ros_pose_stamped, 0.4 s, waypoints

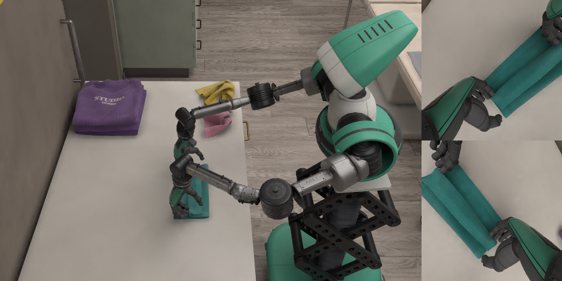R 563 -67 852, -56 -17 -81, 78 22 -58, 45, tips 15 17 125, 21 77 126, 4 77 125, -12 77 122, -27 80 109. L 563 155 854, -59 3 -81, -81 6 59, 45, tips 15 -17 124, 21 -77 125, 4 -77 126, -13 -77 122, -27 -79 109. Base. Camera 498 1239 2139, 0 -74 -67, -100 -1 1
right_pose: {position: {x: 0.5633, y: -0.0672, z: 0.8519}, orientation: {x: -0.574, y: -0.759, z: 0.249, w: 0.180}}
right_gripper: {position: 0.0450}
right_thumb: {thumb_x: 0.0151, thumb_y: 0.0166, thumb_z: 0.1246}
right_index: {index_x: 0.0211, index_y: 0.0766, index_z: 0.1256}
right_middle: {middle_x: 0.0039, middle_y: 0.0766, middle_z: 0.1252}
right_ring: {ring_x: -0.0122, ring_y: 0.0772, ring_z: 0.1217}
right_little: {little_x: -0.0273, little_y: 0.0796, little_z: 0.1094}
left_pose: {position: {x: 0.5631, y: 0.1548, z: 0.8542}, orientation: {x: 0.648, y: -0.696, z: -0.223, w: 0.215}}
left_gripper: {position: 0.0452}
left_thumb: {thumb_x: 0.0152, thumb_y: -0.0166, thumb_z: 0.1244}
left_index: {index_x: 0.0211, index_y: -0.0766, index_z: 0.1253}
left_middle: {middle_x: 0.0040, middle_y: -0.0769, middle_z: 0.1256}
left_ring: {ring_x: -0.0126, ring_y: -0.0774, ring_z: 0.1216}
left_little: {little_x: -0.0273, little_y: -0.0791, little_z: 0.1089}
base: {forward: 0.0000, left: 0.0000, turn_left: 0.000}

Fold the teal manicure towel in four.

right_pose: {position: {x: 0.5645, y: -0.0536, z: 0.8544}, orientation: {x: -0.601, y: -0.796, z: 0.063, w: 0.045}}
right_gripper: {position: 0.0449}
right_thumb: {thumb_x: 0.0153, thumb_y: 0.0164, thumb_z: 0.1245}
right_index: {index_x: 0.0211, index_y: 0.0765, index_z: 0.1256}
right_middle: {middle_x: 0.0039, middle_y: 0.0772, middle_z: 0.1256}
right_ring: {ring_x: -0.0120, ring_y: 0.0771, ring_z: 0.1216}
right_little: {little_x: -0.0273, little_y: 0.0798, little_z: 0.1093}
left_pose: {position: {x: 0.5610, y: 0.1419, z: 0.8544}, orientation: {x: 0.655, y: -0.751, z: -0.057, w: 0.058}}
left_gripper: {position: 0.0450}
left_thumb: {thumb_x: 0.0149, thumb_y: -0.0162, thumb_z: 0.1246}
left_index: {index_x: 0.0211, index_y: -0.0765, index_z: 0.1253}
left_middle: {middle_x: 0.0041, middle_y: -0.0770, middle_z: 0.1255}
left_little: {little_x: -0.0279, little_y: -0.0787, little_z: 0.1094}
base: {forward: 0.0000, left: -0.0001, turn_left: 0.000}
